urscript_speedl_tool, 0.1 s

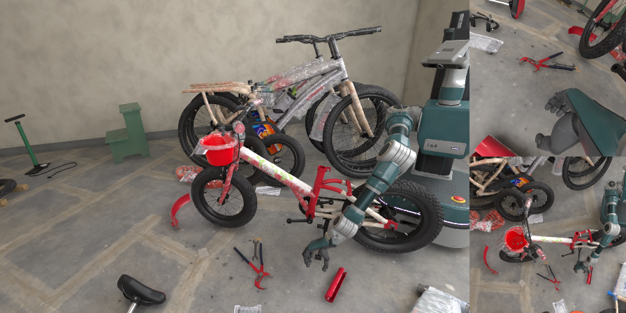R 267 856 765, -3 97 -24, -83 11 55, 50, tips 16 17 124, 21 82 126, 4 83 125, -12 82 122, -27 85 109. Camera 918, -4 40 92, 100 9 0

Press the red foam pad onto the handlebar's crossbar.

speedl(in_tool([-0.004, -0.147, 0.021, 0.45, -0.10, 0.35]), a=5)
rq_move(166)
set_thumb([0.022, 0.201, -0.023])
set_index([0.000, -0.112, -0.011])
set_middle([0.000, -0.066, -0.012])
set_ring([0.000, 0.000, 0.000])
set_little([0.000, 0.000, 0.000])
